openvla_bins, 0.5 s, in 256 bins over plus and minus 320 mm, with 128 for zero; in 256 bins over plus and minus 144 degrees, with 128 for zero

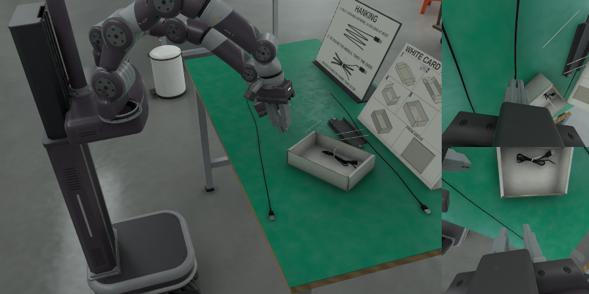R 170 -73 1233, 26 81 52, 78 14 -61, 29. L 208 -64 1455, 48 81 33, 86 -37 -36, 2. Base. Camera 838, -7 -82 -56

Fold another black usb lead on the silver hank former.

128 128 128 128 128 128 79 67 117 152 145 145 156 0 128 128 128
